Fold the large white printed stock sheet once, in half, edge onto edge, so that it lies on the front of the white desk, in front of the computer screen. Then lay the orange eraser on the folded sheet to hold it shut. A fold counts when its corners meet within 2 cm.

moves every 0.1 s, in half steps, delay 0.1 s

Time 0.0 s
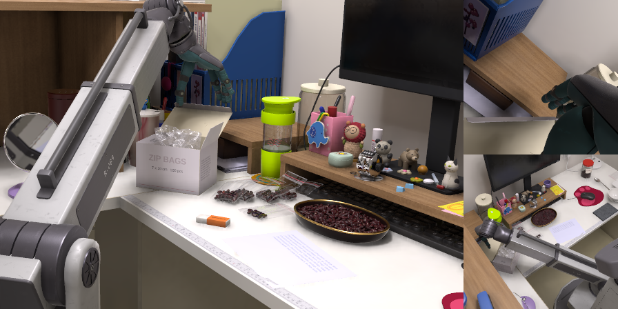C515 R486565636501600501583499556093t515490622i521603619m504605623r487605619l472601598e461528595

R503500499
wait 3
Re499500502
hold
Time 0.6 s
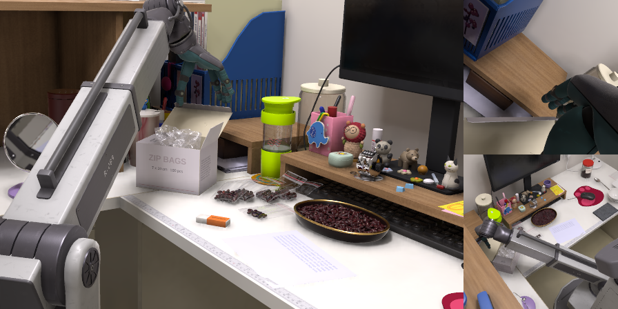C515 R486565636501600500583499556093t515490622i521603619m504605623r487605619l472601598e461528595

Re499500502
hold
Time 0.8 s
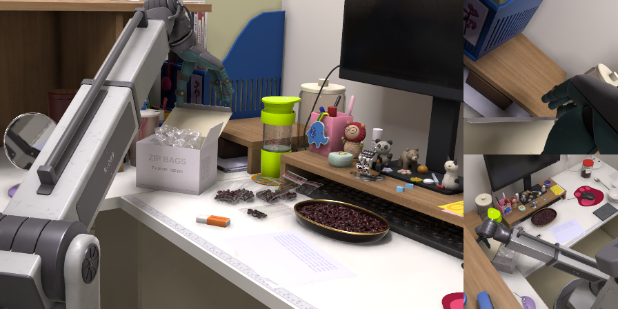C515 R486565636501600500583499556093t515490622i521603619m504605623r487605619l472601598e461527595

Re500498500
R502502501e497500501
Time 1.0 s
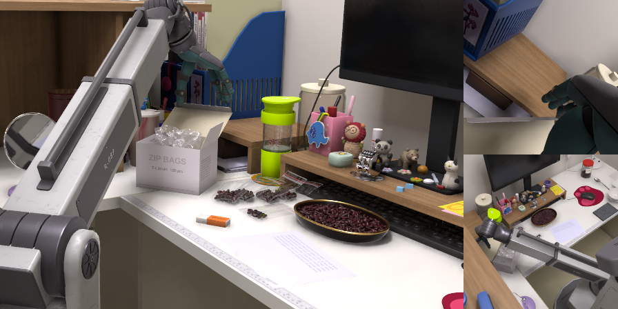C515 R486565636501600500583499556093t515490622i521603619m504605623r487605619l472601598e461527595

Re499498502
Re500498500
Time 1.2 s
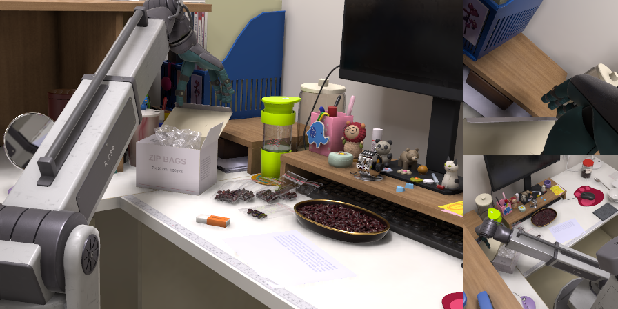C515 R486565636501600500583499556093t515490622i521603619m504605623r487605619l472601598e461527595

Re501496498
Re498498499
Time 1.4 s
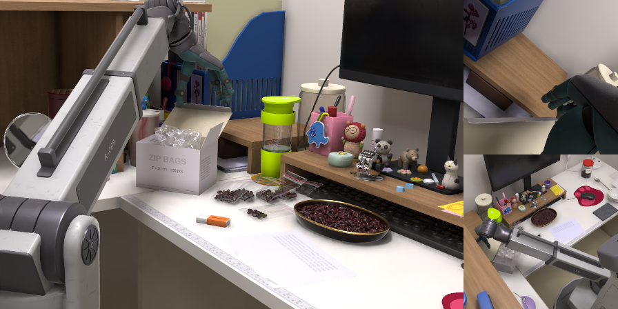C515 R486565636501600500583499556093t515490622i521603619m504605623r487605619l472601598e461527595

R503500499e500498500
Re500498500
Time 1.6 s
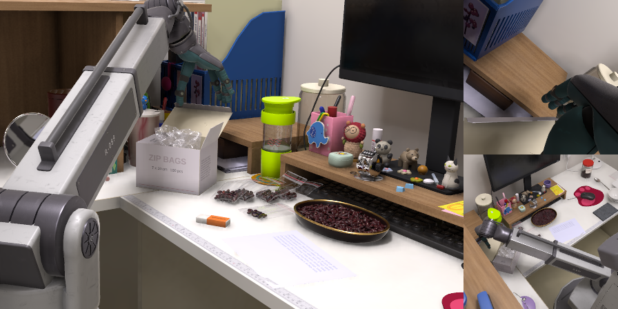C515 R486565636501600500583499556093t515490622i521603619m504605623r487605619l472601598e461527595

Re501496498
Re500496500
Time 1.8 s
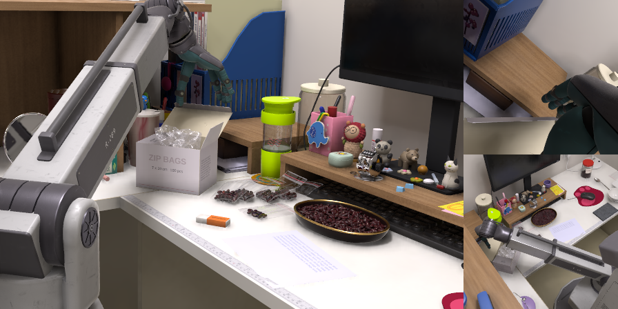C515 R486565636501600501583499556093t515490622i521603619m504605623r487605619l472601598e461526594

Re500496500
Re501494498
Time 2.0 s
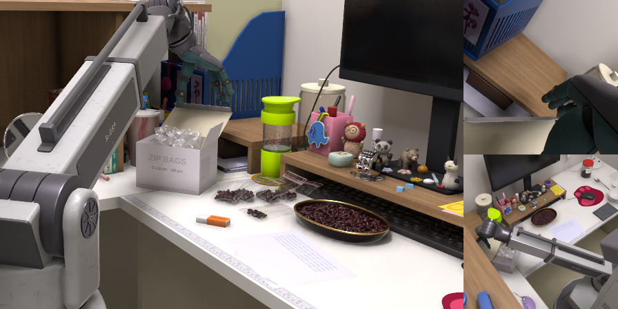C515 R486565636501600501583499556093t515490622i521603619m504605623r487605619l472601598e461526594

Re500496500
Re500494500
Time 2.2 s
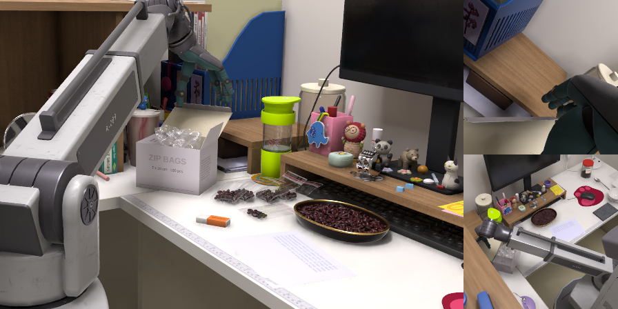C515 R486565636501600500583499556093t515490622i521603619m504605623r487605619l472601598e461525594

Re498494499
Re500494500
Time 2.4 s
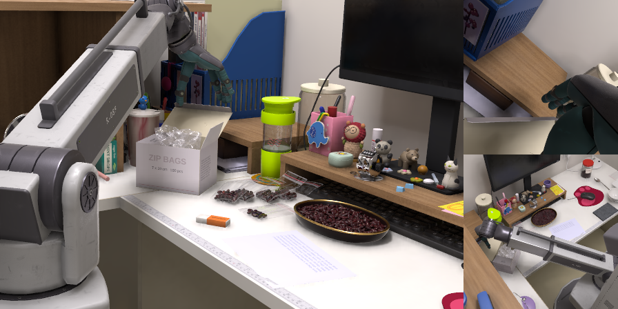C515 R486565636501600500583499556093t515490622i521603619m504605623r487605619l472601598e461524594

R503500499e499494497
Re499494497
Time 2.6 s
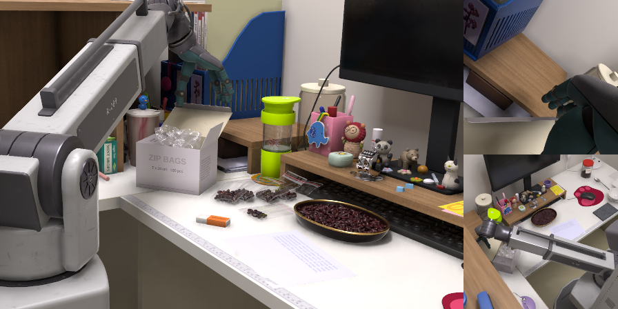C515 R486565636501600500583499556093t515490622i521603619m504605623r487605619l472601598e461524593

Re501494498
Re499492497
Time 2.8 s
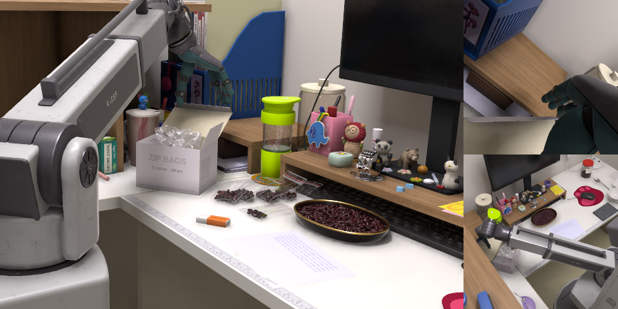C515 R486565636501600501583499556093t515490622i521603619m504605623r487605619l472601598e461523593

Re500494500
Re498492499
